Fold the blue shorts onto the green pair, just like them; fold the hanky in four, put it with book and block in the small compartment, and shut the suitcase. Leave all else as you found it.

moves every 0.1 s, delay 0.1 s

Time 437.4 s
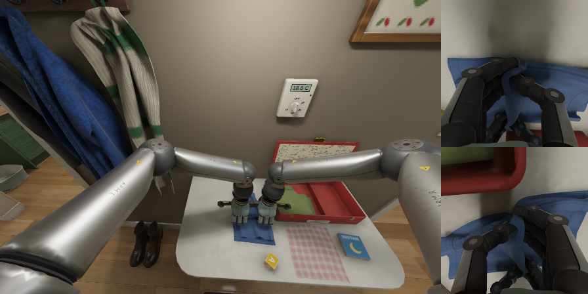C539 R548671336500600500497500400002t500494641i523506643m500514645r477509644e602553312 L520671337500600500504500600001t500503639i523494643m500484646r477490645e457564324

Rr500489496 Lt500483490i500508496m500518494
Rt500521487m500484494 L498503499r500513495
Ri500493497m500483494r500489495
Ri500493497
Rr500489495 Li500507497
Lt500482489
Rt500521487
R500503499 L498502500i500507497
R500499498 L498499500
R500495498 L498494499m500519493r500513494
R500491498r500489495 L498490499i500507497
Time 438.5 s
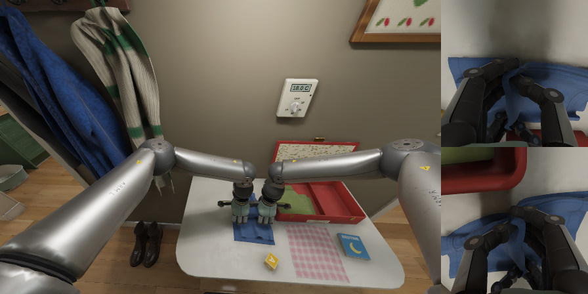C539 R548671336500600500497500400002t500495641i523502642m500515646r477508644e602553311 L520671337500600500504500600000t500502640i523496643m500484646r477491645e457564324

R500487499i500497499m500481493r500488495 L498487499
R500484499t500519488 L498485499t500482489
R500484498m500480492 L498484499
R499483499t500519488m500479492 L498483499
R500482499i500499500r500488495 L498482499t500482488
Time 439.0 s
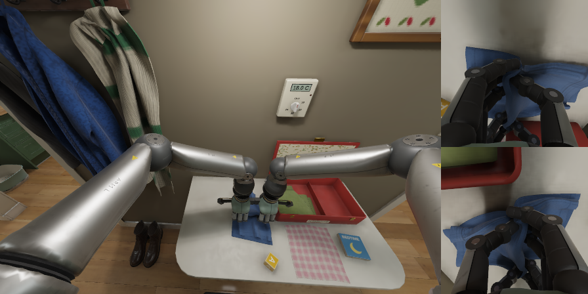C540 R548664335500600500497500400001t500498640i523498640m500516647r477507645e604549310 L520664336500600501504499600000t500502640i523499642m500484647r477492645e455560325

R500481499 L498482499i500506497m500520492r500512494
R500480499i500498499 L499481500
R500480499m500478491e501495498 L499480499e499483501
R500479499r500487494e500487498 L498479499e500477500
R500478498i500499500m500477491 L498478499e499479500
